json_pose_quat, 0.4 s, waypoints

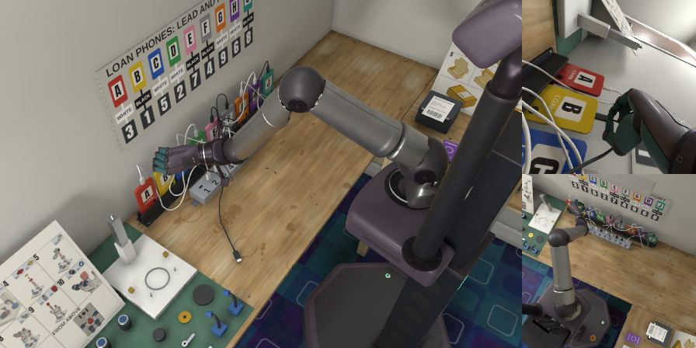R 663 362 176, 95 19 -25, -15 97 18, 0, tips 17 39 105, 19 50 107, 7 45 64, -10 42 57, -22 41 52. Base. Camera -175 811 1168, 45 -47 -76, -72 -69 0
{"arm": {"position": [0.663, 0.362, 0.176], "rotation": [0.600, -0.005, 0.792, 0.115], "gripper": 0.000, "thumb": [0.017, 0.039, 0.105], "index": [0.019, 0.050, 0.107], "middle": [0.007, 0.045, 0.064], "ring": [-0.010, 0.042, 0.057], "little": [-0.022, 0.041, 0.052]}, "base": [0.000, 0.000, 0.000]}

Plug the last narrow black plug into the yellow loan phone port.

{"arm": {"position": [0.663, 0.362, 0.175], "rotation": [0.600, -0.005, 0.792, 0.114], "gripper": 0.009, "thumb": [0.018, 0.030, 0.108], "index": [0.017, 0.063, 0.107], "middle": [0.007, 0.044, 0.073], "ring": [-0.010, 0.040, 0.064], "little": [-0.021, 0.039, 0.059]}}
